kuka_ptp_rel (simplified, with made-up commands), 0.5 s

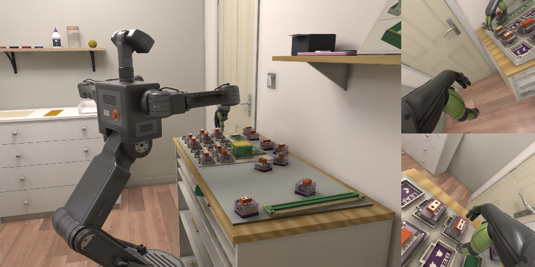R joints 93 18 -100 66 106 -47 -20, 601 0 932, 3 -2 -100, 46 89 0, 67, tips 16 6 124, 24 88 125, 6 88 125, -10 42 59, -21 40 54. L joints 105 89 -97 119 88 -61 11, 421 361 1000, 0 0 -100, -94 34 0, 60, tips 15 -9 125, 24 -84 125, 7 -84 126, -10 -41 66, -21 -39 59. Torso joints 394. Base. Camera -673 -1222 1339, 66 71 -24, 73 -68 -1

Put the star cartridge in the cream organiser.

R: PTP_REL {A1 -0.41, A2 4.73, A3 0.69, A4 -7.16, A5 -0.62, A6 0.50, A7 -14.93}
R: GRIP(66.4)
R: SET_index({index_x 0.0, index_y -1.1, index_z 0.0})
R: SET_ring({ring_x 0.2, ring_y -0.2, ring_z 3.0})
R: SET_little({little_x -0.3, little_y -0.4, little_z 3.2})
L: PTP_REL {A1 -0.10, A2 0.08, A3 -0.09, A4 -0.05, A5 -0.01, A6 0.18, A7 -0.13}
L: GRIP(59.8)
